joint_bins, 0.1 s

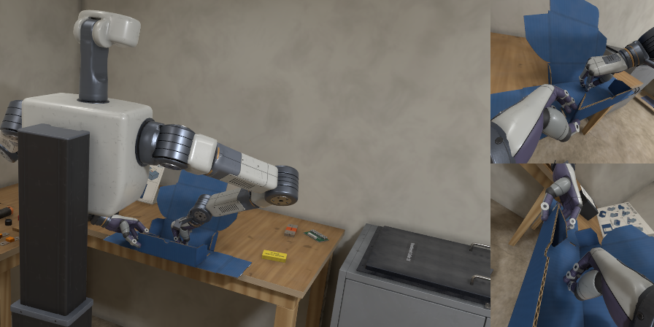R joints 62 50 -106 110 25 -26 28, 450 -115 867, 21 -1 -98, 43 90 8, 0, tips 12 41 122, 24 44 124, 6 51 126, -10 42 60, -22 40 55. L joints 59 43 -117 107 127 18 -5, 379 3 880, -24 -75 -62, -95 31 0, 19, tips 15 -33 121, 22 -67 124, 6 -67 122, -10 -40 63, -21 -39 57. Torso joints 820. Base. Camera -1101 -704 1630, 94 24 -26, 27 -96 10

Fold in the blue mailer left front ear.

128 128 128 128 128 128 128 0 128 128 128 128 128 128 128 128 128 128 128 128 128 128 128 129 126 127 128 131 129 127 32 127 130 129 128 127 128 128 127 129 128 128 128 128 127 127 128 128 128 128
